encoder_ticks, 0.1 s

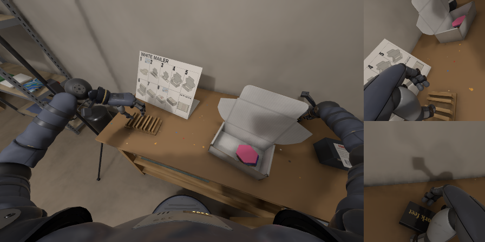R joints 58 58 -66 37 63 -36 53, 613 -694 17, 24 10 -97, 51 -86 3, 70, tips 15 4 124, 24 89 125, 6 89 125, -10 40 66, -22 39 59. L joints 35 54 -26 106 96 -72 -40, 495 216 157, 7 -20 -98, -32 93 -21, 37, tips 15 -21 125, 24 -73 125, 6 -73 125, -10 -40 66, -22 -39 59. Torso joints 701. Base. Head 1 52. Camera 125 1 585, 62 1 -79, 1 -100 0
2703,2705,1296,2467,2769,1638,2648,70,15,4,124,24,89,125,6,89,125,-10,40,66,-22,39,59,2447,2665,1749,3254,3141,1229,1591,37,15,-21,125,24,-73,125,6,-73,125,-10,-40,66,-22,-39,59,701,0,0,2048,2055,2638

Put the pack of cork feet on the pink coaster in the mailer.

2703,2705,1296,2468,2768,1638,2649,68,15,7,124,24,87,125,6,87,125,-10,41,66,-22,39,59,2447,2665,1749,3254,3141,1229,1591,36,15,-21,125,23,-72,126,7,-73,126,-10,-40,66,-21,-39,59,701,0,0,2048,2055,2638
